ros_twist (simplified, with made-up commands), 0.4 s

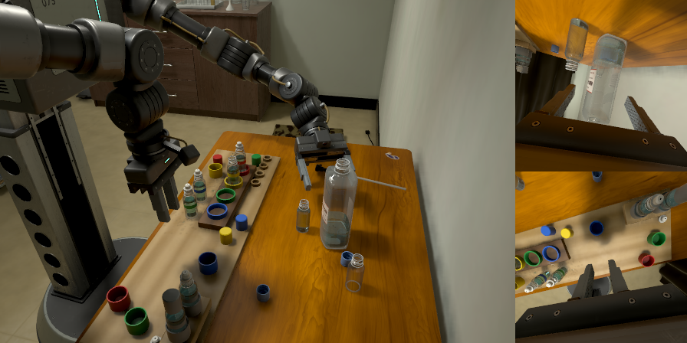R 460 -254 145, 9 0 -100, 2 -100 0, 27. L 728 -36 114, 41 -85 -32, 90 43 0, 90. Base. Camera 794 -728 590, -26 79 -55, 95 31 -2

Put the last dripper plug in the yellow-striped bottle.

right_twist: {linear: {x: 0.060, y: -0.224, z: -0.035}, angular: {x: 0.01, y: -0.12, z: 0.04}}
right_gripper: {position: 0.027}
left_twist: {linear: {x: 0.000, y: 0.000, z: 0.000}, angular: {x: 0.00, y: 0.00, z: 0.00}}
left_gripper: {position: 0.090}
cmd_vel: {linear: {x: 0.000, y: 0.000}, angular: {z: 0.000}}
